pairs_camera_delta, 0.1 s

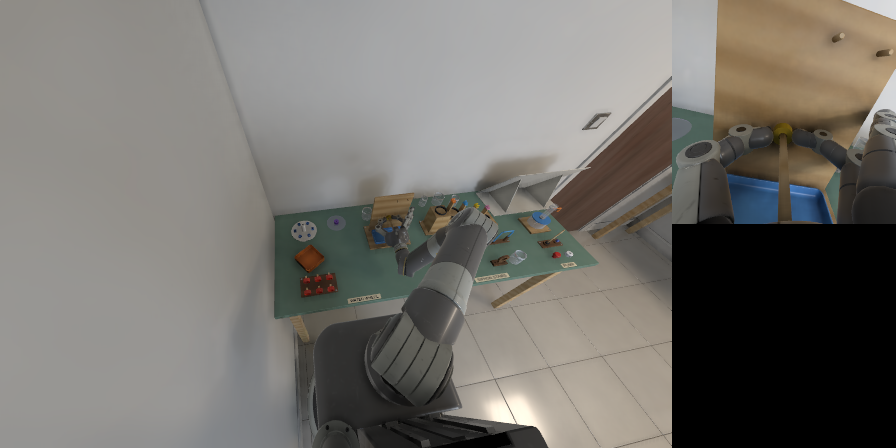R 270 -34 1144, -15 -78 60, 97 -24 -7, 22, tips 0 -25 158, 30 118 163, 0 20 160, -30 117 163. Base. Camera 999, 0 -62 -79

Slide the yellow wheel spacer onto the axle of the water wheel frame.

position x=+0 y=+0 z=+0 grip=-2 thumb thumb_x=+0 thumb_y=+2 thumb_z=-1 index index_x=+0 index_y=+1 index_z=-1 middle middle_x=+0 middle_y=-1 middle_z=+0 ring ring_x=+0 ring_y=+1 ring_z=-1 | base forward=+0 left=+0 turn_left=+0.0
